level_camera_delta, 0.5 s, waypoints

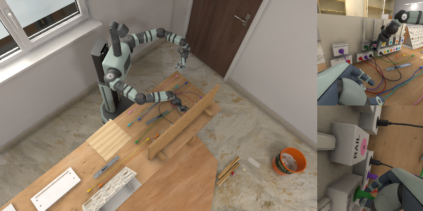R 331 1753 926, 96 30 -1, -29 95 -14, 3, tips 11 30 103, 13 52 106, 6 38 53, -9 36 47. L 248 1693 1305, -68 62 -40, -51 -1 86, 15, tips 12 -20 104, 13 -59 105, 6 -36 62, -8 -34 55. Base. Camera 1892, 4 88 48, 100 -5 0

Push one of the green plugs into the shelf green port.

R442479471487487499511t501491501i500508500m500500504r500499504 L500500501500500500499t500500500i500500500m500500500r500500500 B500500500
